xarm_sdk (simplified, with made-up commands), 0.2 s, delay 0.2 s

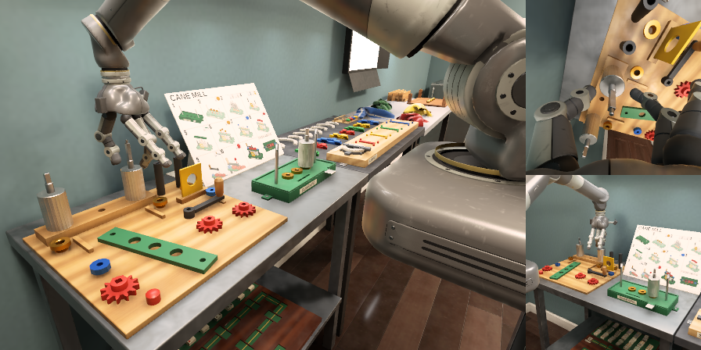R 747 163 140, 0 0 -100, -92 -40 0, 59, tips 0 -43 176, 30 124 157, 0 40 178, -30 124 157. Base. Camera 26 496 384, 61 -70 -37, -75 -66 0
arm.set_servo_cartesian([746.7, 162.9, 139.5, 179.9, -0.1, -66.6])
arm.set_gripper_position(330)
arm.move_thumb(0.0, -42.5, 176.2)
arm.move_index(30.3, 124.0, 157.4)
arm.move_middle(0.0, 39.9, 177.5)
arm.move_ring(-30.3, 124.4, 157.2)
base.move(0.0, 0.0, 0.0)

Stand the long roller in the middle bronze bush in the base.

arm.set_servo_cartesian([748.7, 160.3, 121.4, 179.9, -0.1, -66.6])
arm.set_gripper_position(331)
arm.move_thumb(0.0, -43.0, 175.5)
arm.move_index(30.3, 123.5, 157.7)
arm.move_middle(0.0, 40.2, 177.5)
arm.move_ring(-30.3, 123.8, 157.8)
